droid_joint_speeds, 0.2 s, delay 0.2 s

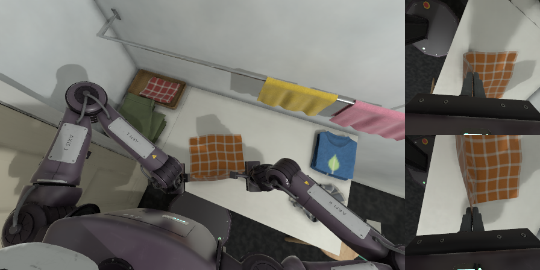R joints 51 75 -80 129 -60 -23 30, 327 -219 178, 12 19 -98, 96 23 16, 2. L joints 89 12 -121 129 -67 -31 127, 262 37 182, 18 -6 -98, 96 24 16, 2. Torso joints 891. Base. Camera 215 -129 988, 29 16 -94, 23 -97 -9

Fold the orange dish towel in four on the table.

[0.00, 0.01, 0.00, 0.00, 0.01, 0.00, -0.01, 1.00, 0.00, -0.01, 0.00, 0.00, -0.01, 0.00, 0.01, 1.00, 0.000, 0.000, 0.000, 0.00]
